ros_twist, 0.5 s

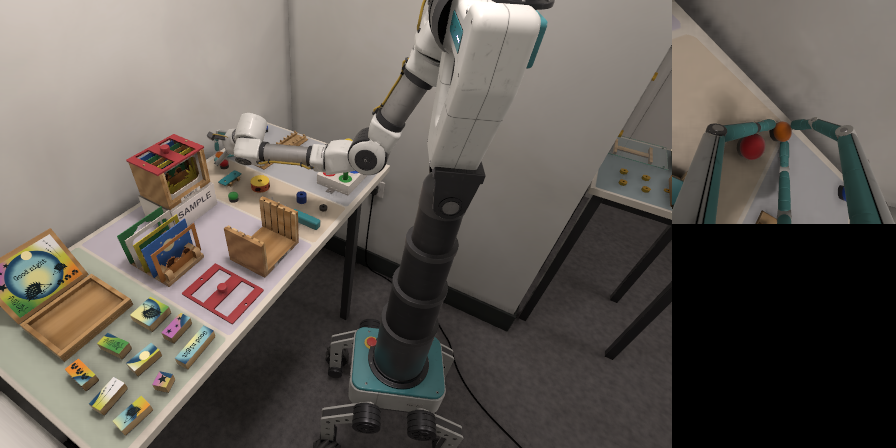R 678 -454 822, 58 -48 -66, -31 -88 37, 29, tips 0 -21 199, 16 9 199, -19 12 200. Base. Camera 180 680 1595, 5 -74 -68, -99 -11 4

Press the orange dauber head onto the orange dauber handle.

twist: {linear: {x: 0.000, y: 0.000, z: 0.000}, angular: {x: 0.00, y: 0.00, z: 0.00}}
gripper: {position: 0.027}
thumb: {thumb_x: 0.000, thumb_y: -0.007, thumb_z: 0.000}
index: {index_x: -0.003, index_y: -0.004, index_z: 0.000}
middle: {middle_x: -0.008, middle_y: 0.003, middle_z: 0.001}
cmd_vel: {linear: {x: 0.000, y: 0.000}, angular: {z: 0.000}}
